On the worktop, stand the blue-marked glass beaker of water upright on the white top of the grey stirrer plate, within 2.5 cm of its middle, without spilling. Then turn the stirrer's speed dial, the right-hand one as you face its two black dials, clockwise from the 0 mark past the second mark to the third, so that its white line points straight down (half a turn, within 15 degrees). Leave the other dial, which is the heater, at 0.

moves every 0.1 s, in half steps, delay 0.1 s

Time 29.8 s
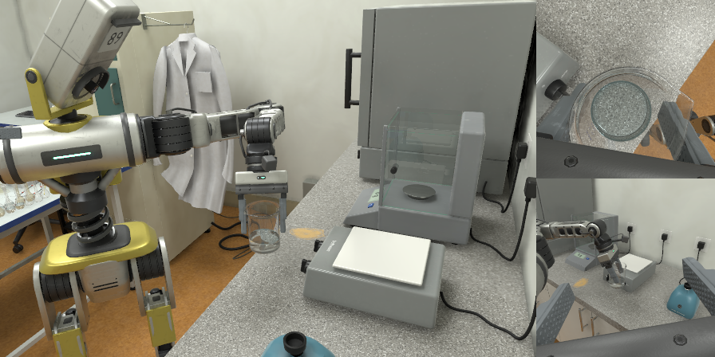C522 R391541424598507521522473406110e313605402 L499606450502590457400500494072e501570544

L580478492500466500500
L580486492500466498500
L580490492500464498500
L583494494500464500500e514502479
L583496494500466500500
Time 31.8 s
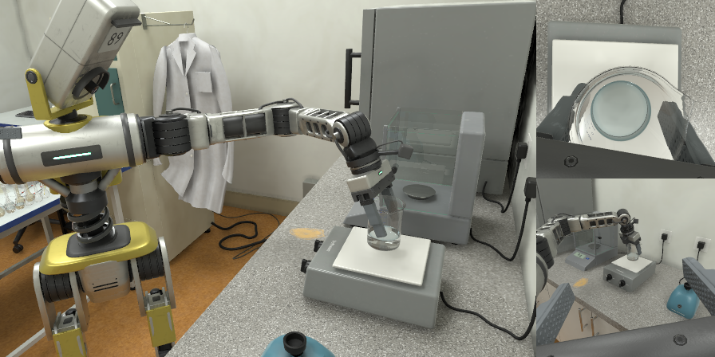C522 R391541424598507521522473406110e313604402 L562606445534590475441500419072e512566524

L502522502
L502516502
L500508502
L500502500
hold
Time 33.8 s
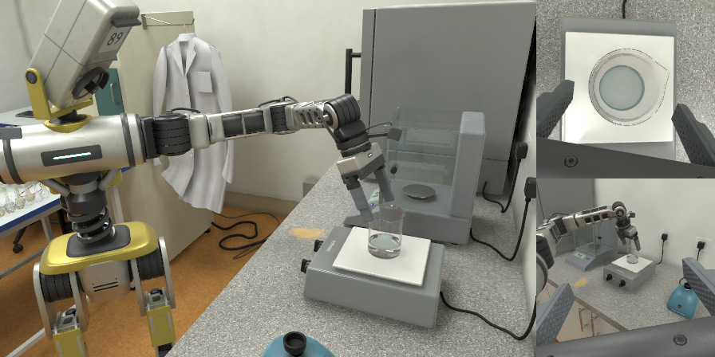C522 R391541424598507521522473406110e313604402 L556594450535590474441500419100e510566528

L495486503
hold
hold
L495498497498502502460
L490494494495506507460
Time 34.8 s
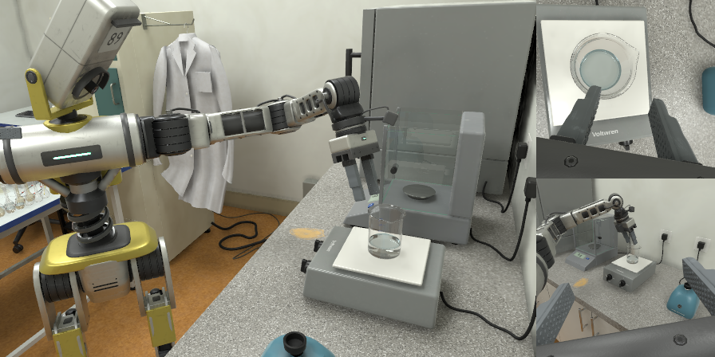C522 R391541424598507521522473406110e313604402 L548588447516591461433481428050e510566528

L456488477479514525500e497508507
L452494476479510525500e496510511
Re500500500 L447498475477506526500e493510516
L443504476477502526500e487510523
L443510476477500526500e486512528
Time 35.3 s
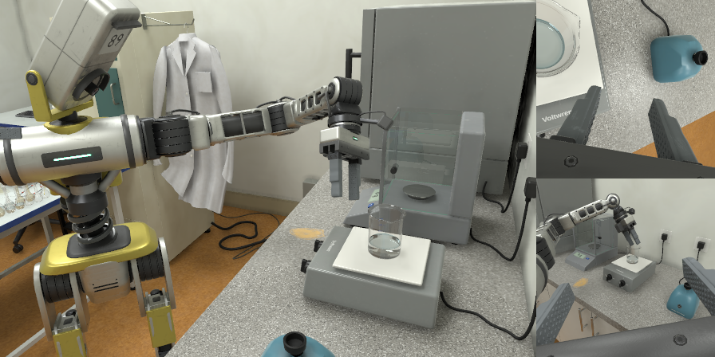C522 R391541424598507521522473406110e313604401 L535586440490581442435451442050e508568532

L443518476477496526500
L443524476477490526500
L446526479477486524500
L449530483478484521500
L453534484480482521500
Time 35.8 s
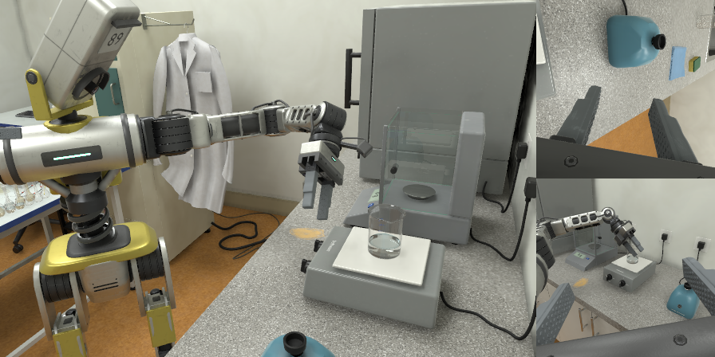C522 R391541424598507521522473406110e313604401 L519592434479563425453426451050e503571542

L456536487480478521500
L461538490482476520500e474514530
L466540493484476518500
L470538494483474516500
L473538500485472516500
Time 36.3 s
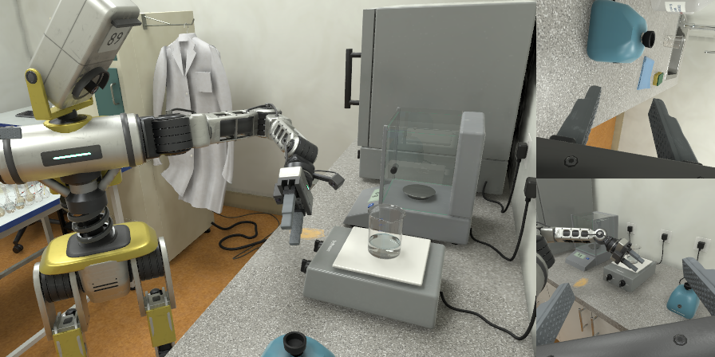C522 R391541424598507521522473406110e313604401 L508603431487545412479412458050e496573550

L480534504487474513500
L485532505488476511500
L487528507488476509500
L490526508490476508500
L494526510492476508500
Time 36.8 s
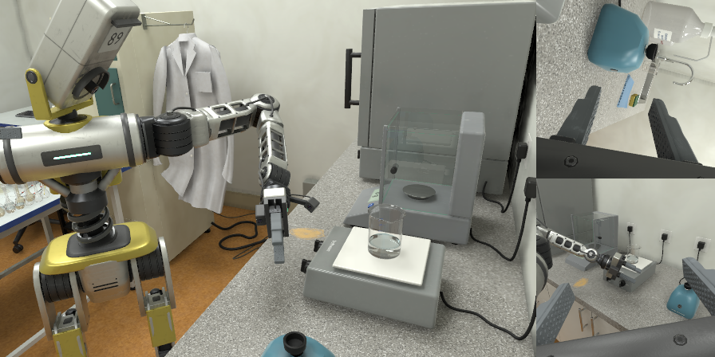C522 R391541424598507521522473406110e313604401 L503611432505533406499406467050e498560548

L499530515491472506500
L501532522491468506500
L506532525493466506500
L508528527495466503500
L513526530497464503500
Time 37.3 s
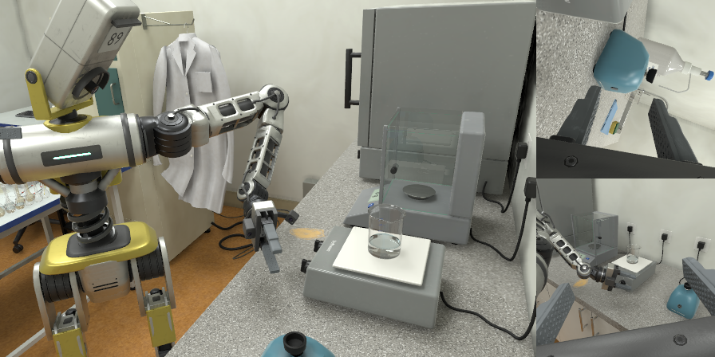C522 R391541424598507521522473406110e313604401 L503620438530527409513404476050e503560541

L516524533497464503500
L518522537498464502500
L519520539500464500500
L521516540504464499500
L526514541504464499500
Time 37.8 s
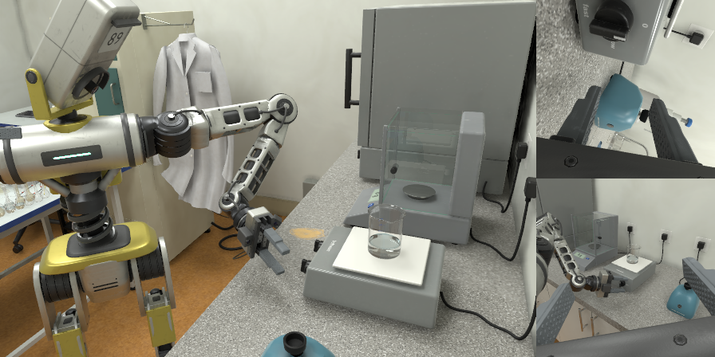C522 R391541424598507521522473406110e313604401 L507626448559526424521404483050e508565533

L525512539503466497500
L523510538505470497500
L517506529504478499500
L508504519502486500500
L504502509502492500500
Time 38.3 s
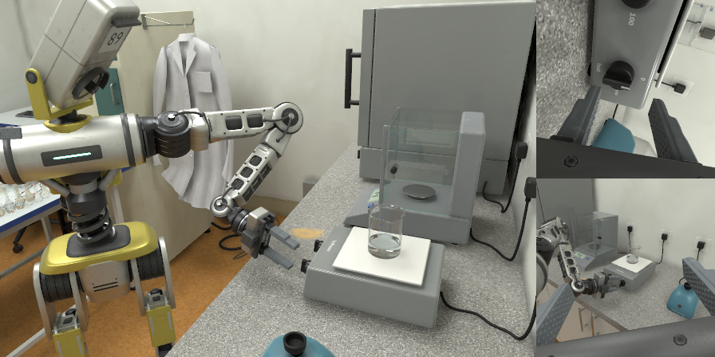C522 R391541424598507521522473406110e313604401 L513629457577528443524404486050e510568528

hold
hold
L508508492
L519514485
L526516480
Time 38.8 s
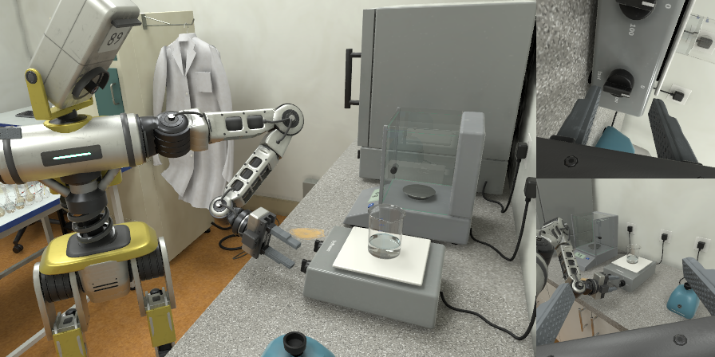C522 R391541424598507521522473406110e313604401 L514630457579528445524404485050e511569526

L528516479
L525512482
L516508488
L507502494
L502500500
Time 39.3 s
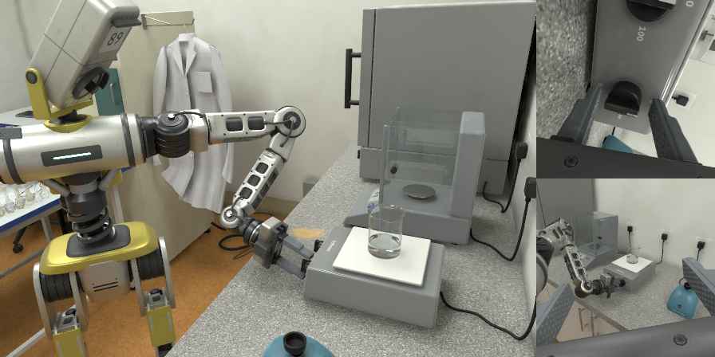C522 R391541424598507521522473406110e313604401 L520633453578528445524404486050e512570524

hold
hold
L500500500500500500460
L500500500500500500460
L500500500498500500461
hold
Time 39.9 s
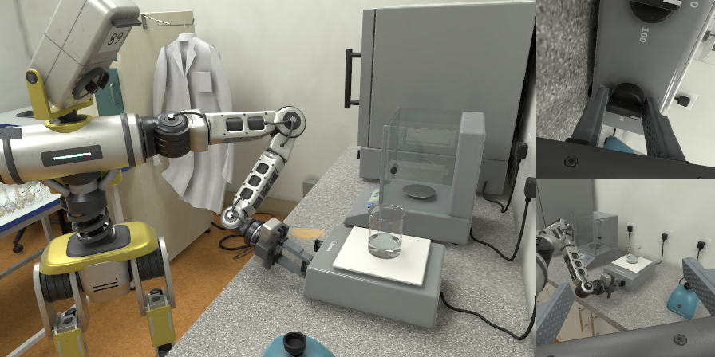C522 R391541424598507521522473406110e313604401 L520634453578528445524404486035e512570524

L502496498504500499500
L502496498522506487500
L502496498539514473500
L502496498558522458500
L502496498573526449500
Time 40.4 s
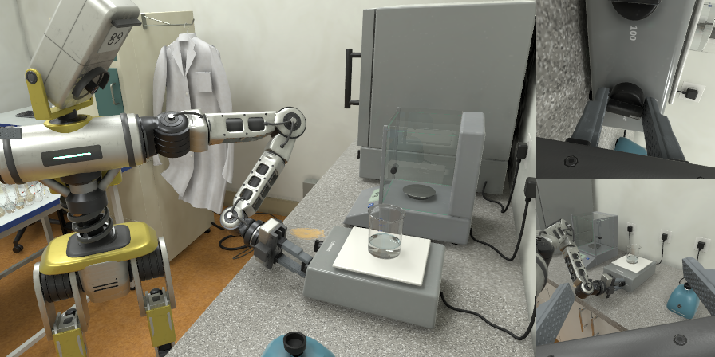C522 R391541424598507521522473406110e313604401 L520634453579528445508407465034e512570524

R500500500 L502496498578528446500
L502496498580528443500
L503496497577530442500
L503496497577534440500
L505496497577534440500
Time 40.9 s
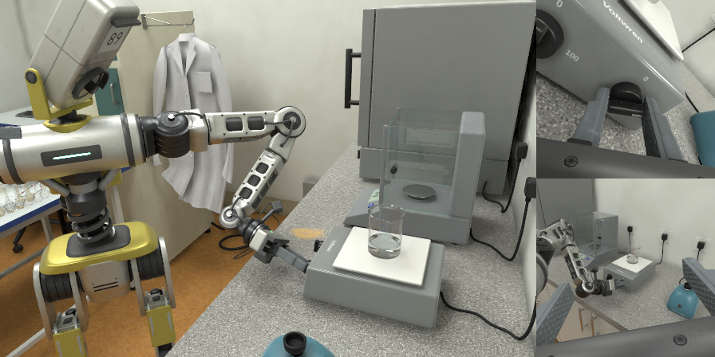C522 R391541424598507521522473406110e313604401 L520634453579530447458464417034e512570524

L505496497577534442500
L505496497577536442500
L505496497577536442500
L505498497580534443500
L505498495580534445500
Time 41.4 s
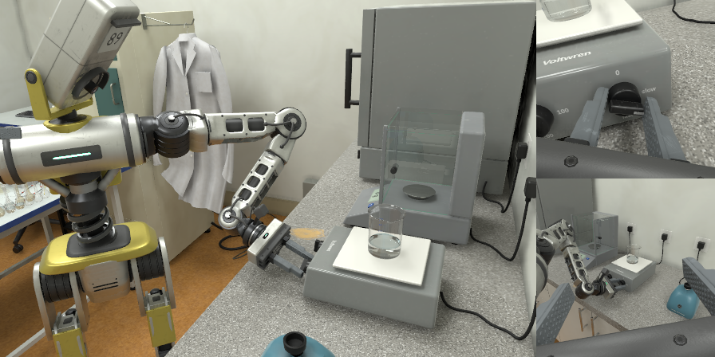C522 R391541425598507521522473406110e313604401 L520634453580528447441553439036e512571523

L505498495580534445500
L505498495577532448500
L505498495562526457500
L505496495544518470500
L505496497525510482500
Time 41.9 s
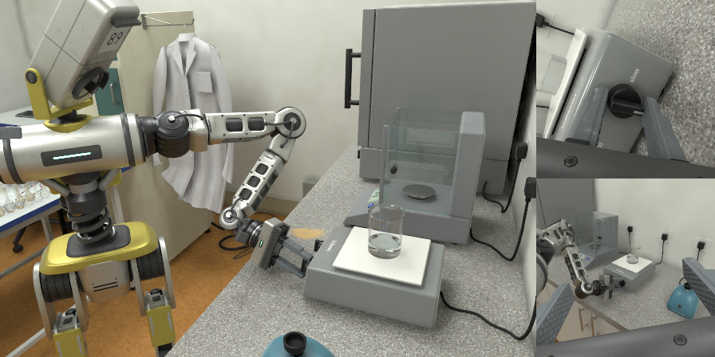C522 R391541425598507521522473406110e313604401 L520634453579528445469595504035e512570524

hold
L507498496
hold
L507496496502500500516
hold
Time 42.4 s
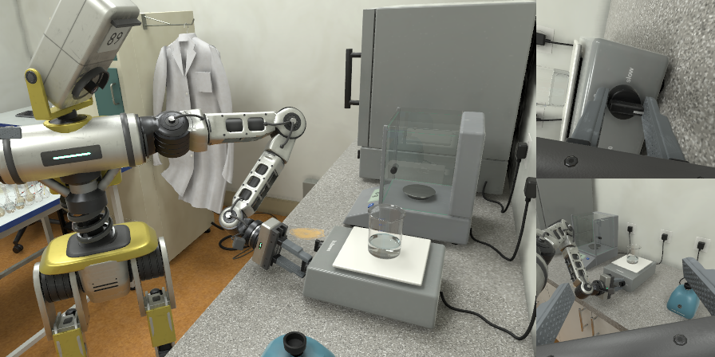C522 R391541425598507521522473406110e313604401 L520634453579528445473596510034e512570523

hold
hold
L497502503
L488498509
L478492519
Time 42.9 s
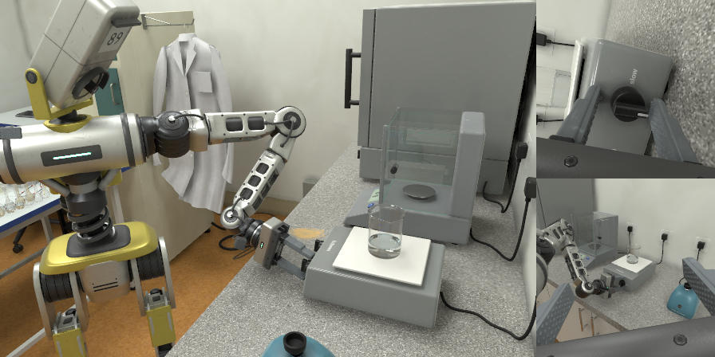C522 R391541424598507521522473406110e313604401 L520633453579528445474596511051e512570524

L476484540
L482482559
L497484579e472452559
L508484584e463440566
L512486571
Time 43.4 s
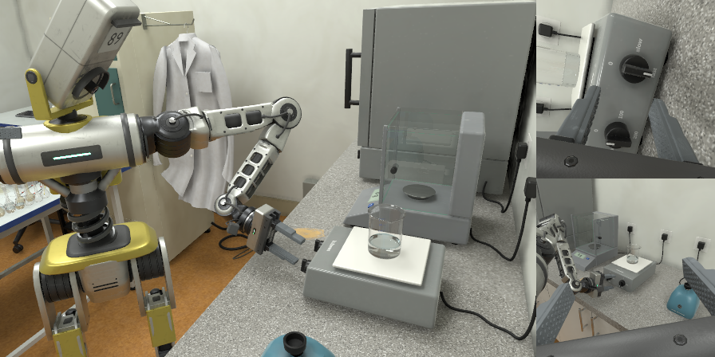C522 R391541424598507521522473406110e313604401 L517629468579528445473596511051e506559537

L509490551
L506496525
L502500508
hold
hold
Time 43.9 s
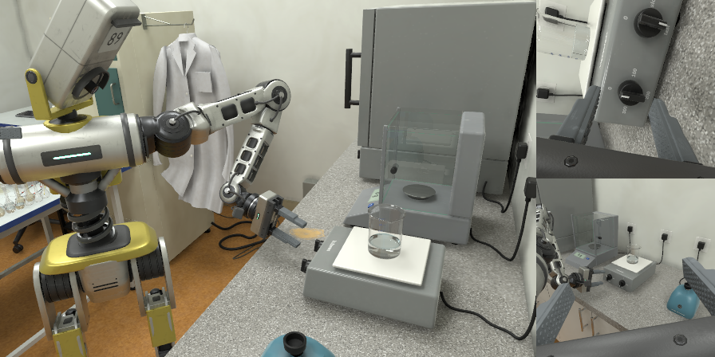C522 R391541424598507521522473406110e313604401 L518627478579528445474596511051e502554540

hold
hold
hold
hold
hold
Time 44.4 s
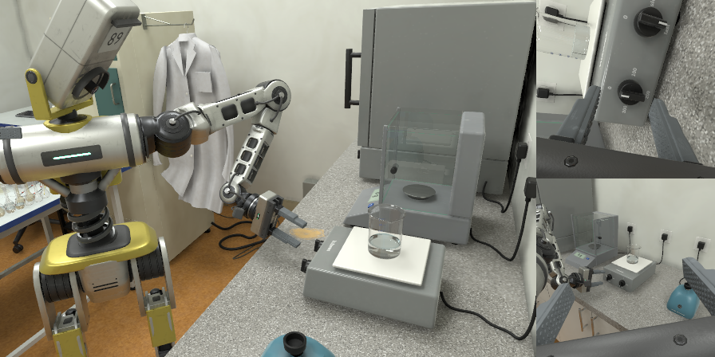C522 R391541424598507521522473406110e313604401 L518627478579528445474596511051e502554540

hold
hold
hold
hold
hold
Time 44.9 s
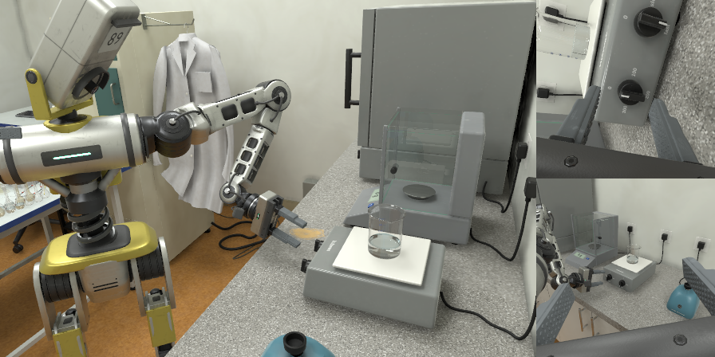C522 R391541424598507521522473406110e313604401 L518627478579528445474596511051e502554540

done
